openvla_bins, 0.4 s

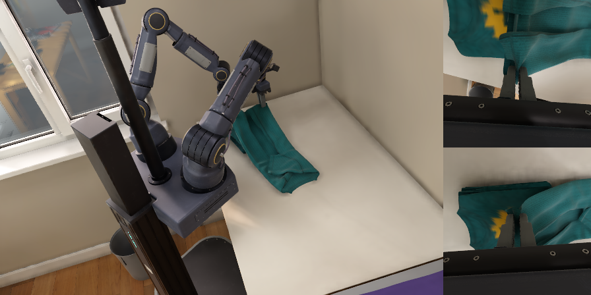R 181 -196 1657, 21 77 60, 43 48 -76, 8. L 46 -132 1622, 20 77 60, 43 48 -77, 5. Base. Camera 1048, -20 -77 -60

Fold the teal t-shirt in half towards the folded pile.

126 129 139 128 128 128 19 125 129 139 128 128 128 0 128 128 128
